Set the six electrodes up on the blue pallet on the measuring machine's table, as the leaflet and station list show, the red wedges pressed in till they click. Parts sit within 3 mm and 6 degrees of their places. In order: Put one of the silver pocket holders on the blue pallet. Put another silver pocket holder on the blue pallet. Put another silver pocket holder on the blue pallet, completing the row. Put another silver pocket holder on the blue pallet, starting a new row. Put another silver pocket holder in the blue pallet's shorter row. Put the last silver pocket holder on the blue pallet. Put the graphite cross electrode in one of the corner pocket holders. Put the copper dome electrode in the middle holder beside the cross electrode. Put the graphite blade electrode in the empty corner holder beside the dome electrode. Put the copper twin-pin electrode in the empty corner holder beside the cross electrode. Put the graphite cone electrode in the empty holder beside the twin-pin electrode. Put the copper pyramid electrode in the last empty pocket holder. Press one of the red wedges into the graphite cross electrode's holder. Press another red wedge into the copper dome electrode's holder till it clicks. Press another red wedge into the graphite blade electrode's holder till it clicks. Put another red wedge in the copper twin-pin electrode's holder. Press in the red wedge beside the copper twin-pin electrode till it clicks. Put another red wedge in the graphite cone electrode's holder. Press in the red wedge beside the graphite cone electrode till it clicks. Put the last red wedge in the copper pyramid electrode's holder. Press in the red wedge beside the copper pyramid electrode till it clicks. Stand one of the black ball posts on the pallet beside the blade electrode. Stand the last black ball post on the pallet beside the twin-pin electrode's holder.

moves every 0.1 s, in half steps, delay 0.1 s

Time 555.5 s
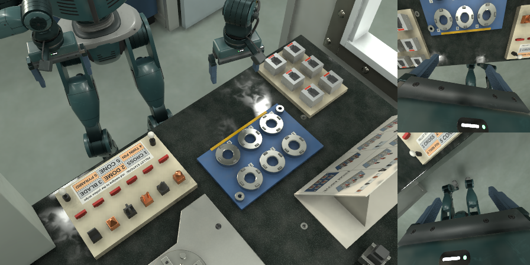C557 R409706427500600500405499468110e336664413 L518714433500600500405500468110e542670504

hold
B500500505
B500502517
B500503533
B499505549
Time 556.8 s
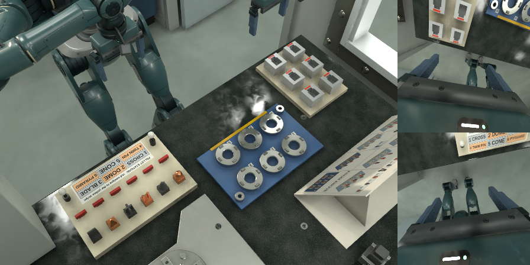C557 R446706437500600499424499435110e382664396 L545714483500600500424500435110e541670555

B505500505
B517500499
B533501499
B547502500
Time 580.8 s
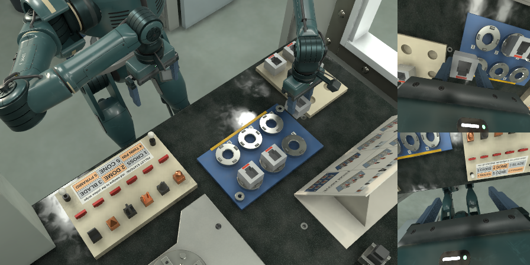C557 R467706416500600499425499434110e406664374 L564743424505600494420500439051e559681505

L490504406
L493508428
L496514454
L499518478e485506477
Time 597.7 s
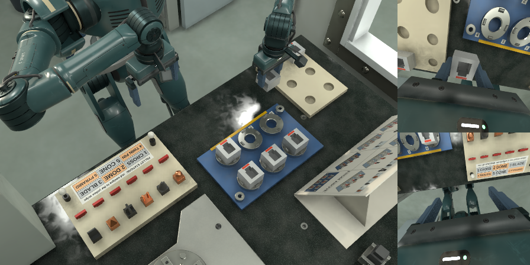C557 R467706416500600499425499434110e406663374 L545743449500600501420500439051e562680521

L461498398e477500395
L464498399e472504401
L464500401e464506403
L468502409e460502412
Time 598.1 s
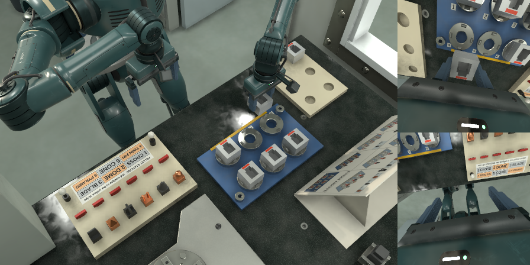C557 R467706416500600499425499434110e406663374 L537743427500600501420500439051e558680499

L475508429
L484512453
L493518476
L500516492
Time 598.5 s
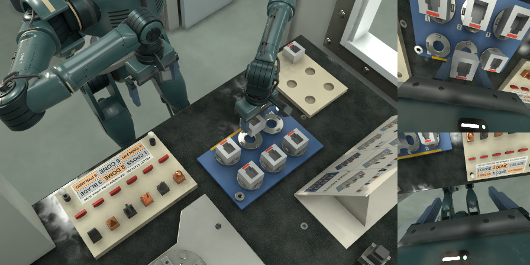C557 R467706416500600499425499434110e406663374 L531745412500600501420500439051e550681484

L502510500
hold
hold
hold
L500512500
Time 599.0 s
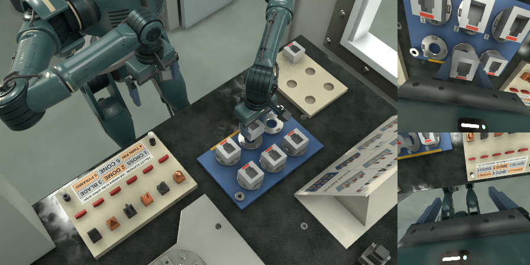C557 R467706416500600499425499434110e406663374 L531747411500600500420500440051e550683483

L500526500
L500536502
L500538502
L500532500
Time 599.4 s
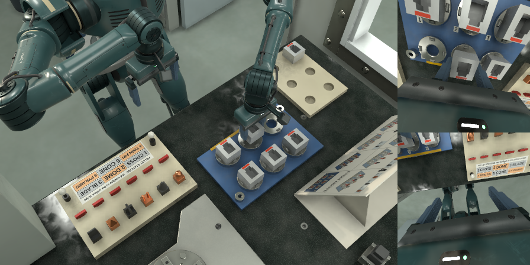C557 R467706416500600499425499434110e406663374 L531752411500600500420500439051e549685483

L500526500500500500515
L500514500
hold
hold
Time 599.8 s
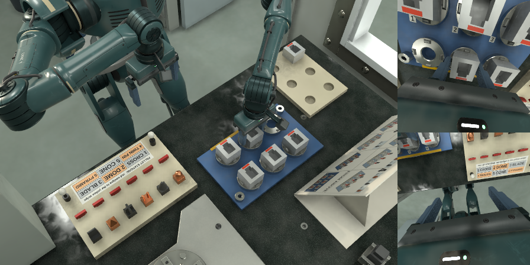C557 R467706416500600499425499434110e406663374 L531758411500600500420500439062e549688483

hold
hold
L500494500
L500486500
L500472500
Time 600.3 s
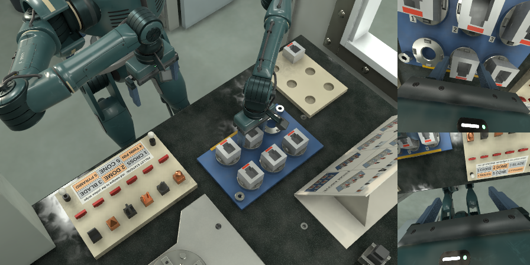C557 R467706416500600499425499434110e406663374 L531757411500600500420500439066e549688483

L502460502
L507448516e513466517
L516444535
L533456563
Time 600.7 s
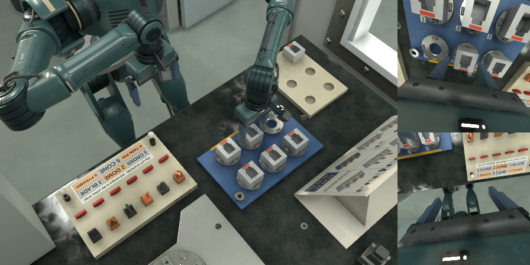C557 R467706416500600499425500434110e406663374 L532748413500600500420500439066e550684484

L544478586
L552492600
L550498602
Re500502500 L548500600e525494605
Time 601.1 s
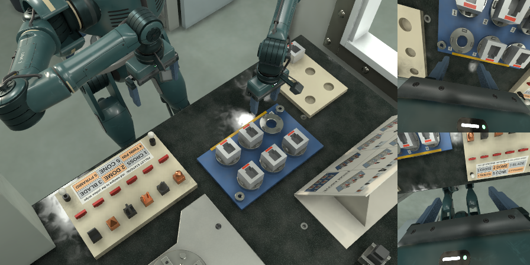C557 R467706416500600499425500434110e406663374 L541743431500600500420500439066e558681501

L550502600e517494607
L550500600e509496606
L550502600e500498602
L550502600
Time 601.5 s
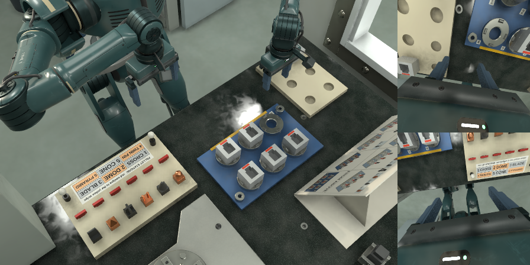C557 R467706416500600499425500434110e406663374 L552743452500600500420500439066e562680524

L550500600
L550500600
L550502602
L548504598
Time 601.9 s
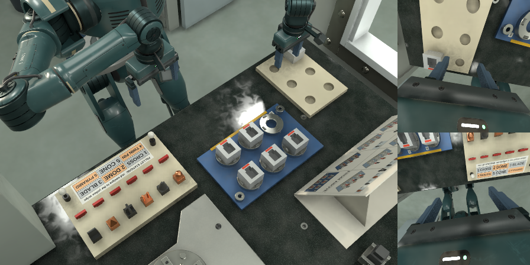C557 R467706416500600499425500434110e406663374 L563743473500600500420500440066e560681546

L546506592
L535510573
L524516551
L513518525e491496516
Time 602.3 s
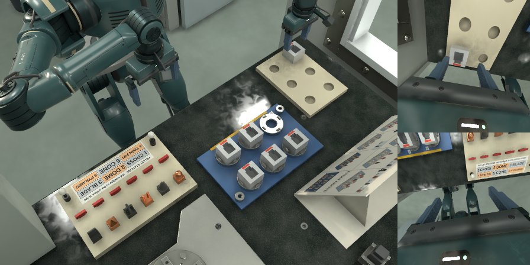C557 R467706416500600499425500434110e406663374 L571745491500600500420500440066e553682562

L506518510
hold
L500506500
hold
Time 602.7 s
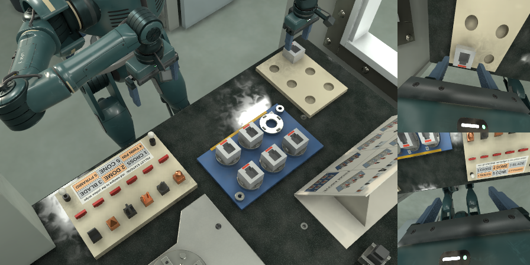C557 R467706416500600499425500434110e406663374 L573748493500600500420500440066e552682565

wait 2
L500512498
L502526496
L502542498
L500548498
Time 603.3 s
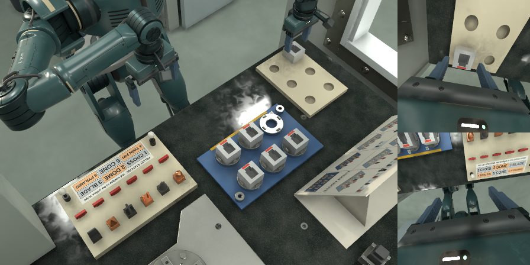C557 R467706416500600499425499434110e406663374 L573751493500600500420500439066e552682564

L500540500
L500526500
L500512500
hold
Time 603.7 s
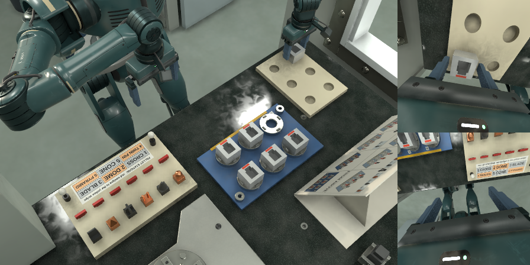C557 R467706416500600499425499434110e406663374 L573759492500600500420500439066e553684562

hold
L500500500500500500460
L500500500500500500460
L500500500500500500460
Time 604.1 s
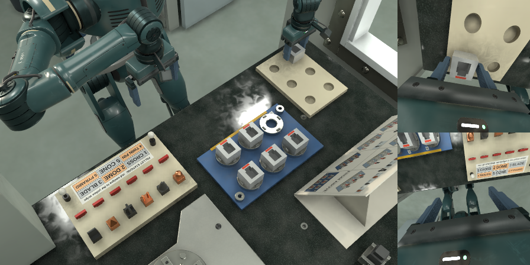C557 R467706416500600499425499434110e406663374 L573759492500600500420500439053e553684562

L500500500500500500460
L500500500500500500490
L500500500500500500490
L500500500500500500490
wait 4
L500482500
L500462498
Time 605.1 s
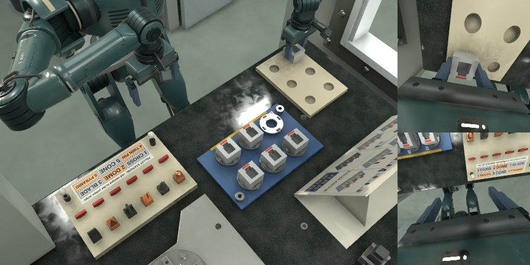C557 R467706416500600499425499434110e406663374 L573759492500600500420500439051e553684562

L497436488
L491426476
L482438451
Re500502500 L473462427e527486441
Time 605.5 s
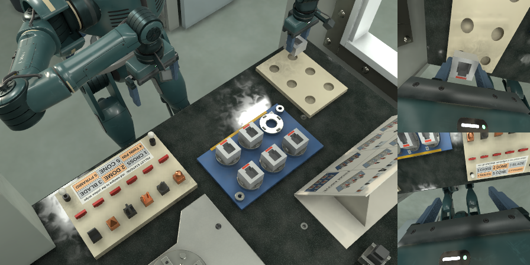C557 R467706416500600499425499434110e406663374 L572746489500600500421500439051e553682562

L468484407
L466494399
L463500397
L464498399
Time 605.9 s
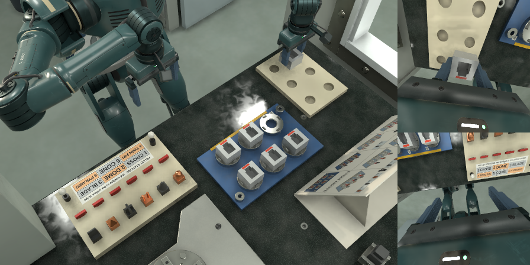C557 R467706416500600499425499434110e406663374 L564743470500600501420500439051e559680547

L463498397
L461498398e506494400
L461498398e500496400
Re500496500 L463498397e492496398
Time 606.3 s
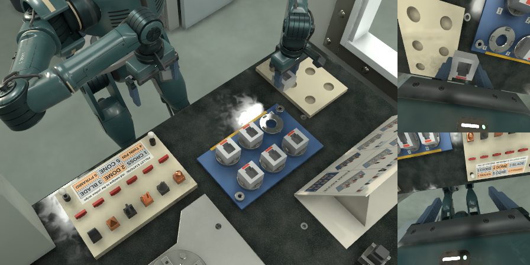C557 R467706416500600499425499434110e406663374 L556743448500600501421500439051e562680525

L466502403e486502405
L468504409e480506413
L475508429e481508433
L484514455e486508455
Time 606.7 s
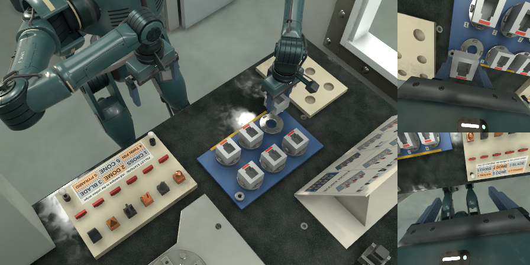C557 R467706416500600499425499434110e406662374 L549744428500600501420500439051e559680504

L493516478e493506478
L498514494
L500508500
L500504500
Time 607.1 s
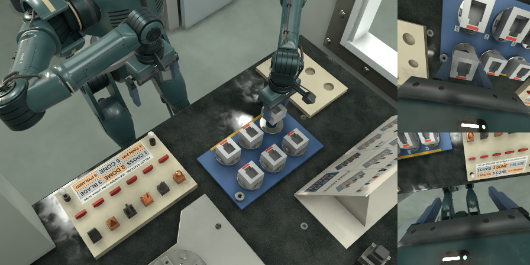C557 R467706416500600499425499434110e406663374 L548747424500600500421500439051e557682498

hold
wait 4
L498496502
hold
hold
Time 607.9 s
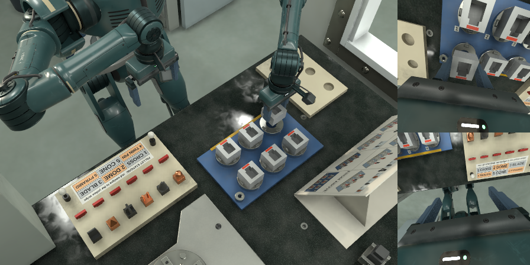C557 R467706416500600499425499434110e406663374 L548748424500600500420500439051e557682498

hold
L500510498
L500522498
L500532500
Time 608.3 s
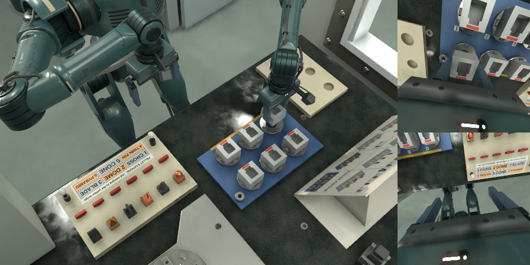C557 R467706416500600499425499434110e406663374 L547749424500600500420500439051e557683498

L500534500
L500530500
L500522500500500500515
L500514502
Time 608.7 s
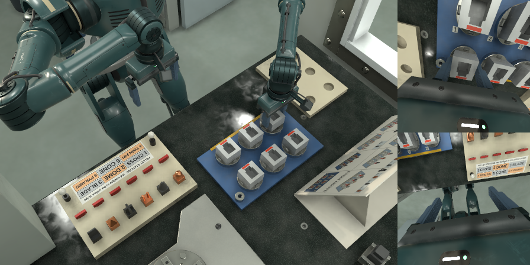C557 R467706416500600499425499434110e406663374 L548755424500600500420500439051e557686497

hold
hold
L500500500
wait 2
L500494500
L500486500
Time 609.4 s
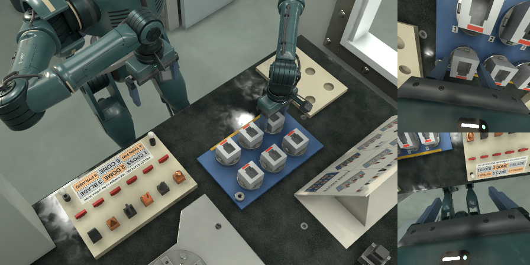C557 R467706416500600499425499434110e406663374 L548757424500600500420500439066e557687497

L500470500
L502456502500500500540
Re500500500 L516434509500500500540e507464516
L537420518500500500540e509456526
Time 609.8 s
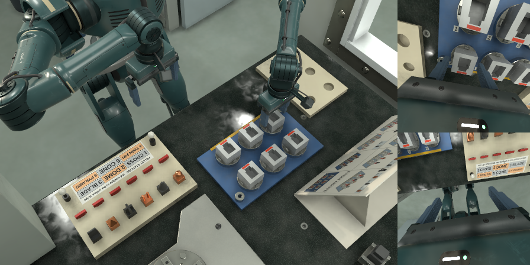C557 R467706416500600499425499434110e406663374 L548751424500600500420500439066e557685498

L561424531500500500535
L582440542
L594450550
L594456550
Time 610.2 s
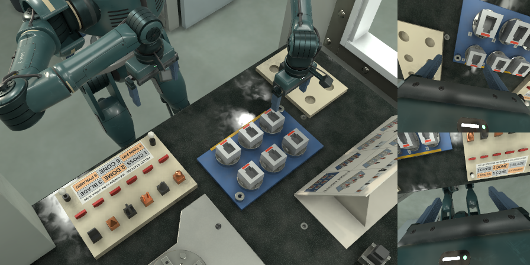C557 R467706416500600499425500434110e406663374 L560736430500600500420500439102e560677505

L588460546
L578464541e503482524
L559472531
L537482518
